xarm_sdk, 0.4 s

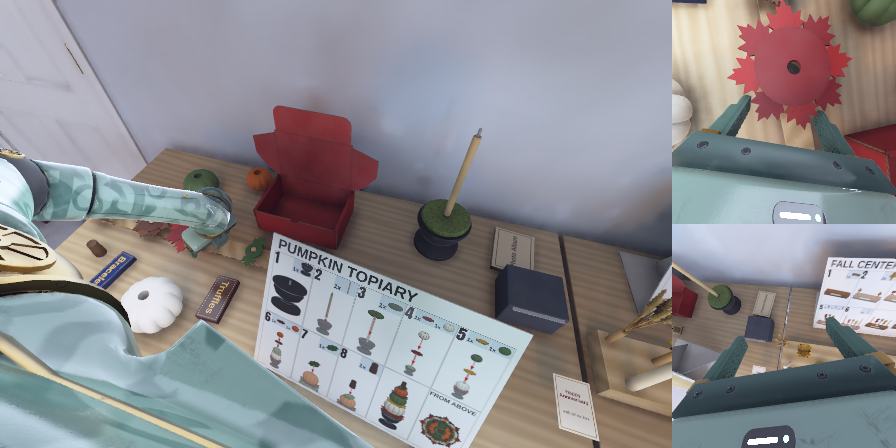R 599 -346 1211, 53 36 -76, 57 -82 0, 110. L 330 572 837, 7 46 -88, 99 -13 1, 88. Base. Head 33 50. Camera 100 42 1476, 54 35 -77, 54 -84 0
right.set_servo_cartesian([598.7, -346.2, 1210.9, 179.7, -40.1, 34.8])
right.set_gripper_position(849)
left.set_servo_cartesian([330.4, 571.5, 836.8, 179.1, -28.0, 82.9])
left.set_gripper_position(679)
base.move(0.0, 0.0, 0.0)
head.move(33.0, 49.9)

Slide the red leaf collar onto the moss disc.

right.set_servo_cartesian([598.9, -346.5, 1210.7, 179.7, -40.1, 34.8])
right.set_gripper_position(847)
left.set_servo_cartesian([342.9, 557.4, 920.4, 178.9, -28.1, 73.7])
left.set_gripper_position(595)
base.move(0.0, -0.2, 0.0)
